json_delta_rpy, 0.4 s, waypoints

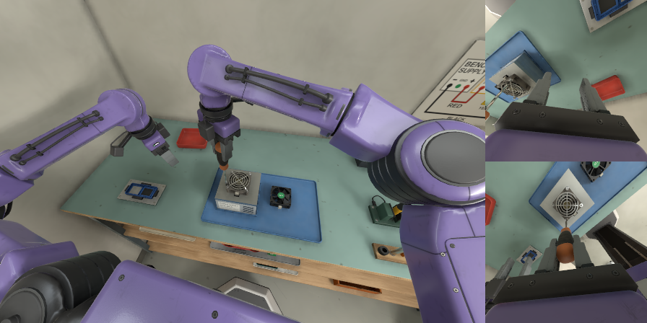R 422 165 300, 1 0 -100, -48 -88 -1, 29. L 430 366 213, 17 -12 -98, 57 82 0, 56. Base. Head 16 50. Camera 124 22 647, 62 18 -77, 28 -96 0

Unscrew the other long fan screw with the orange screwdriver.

{"right": {"position": {"x": 2.0, "y": -0.3, "z": 0.8}, "rotation": {"roll": -0.5, "pitch": 0.3, "yaw": -68.0}, "grip": 0.20}, "left": {"position": {"x": 0.0, "y": 0.1, "z": -0.1}}}
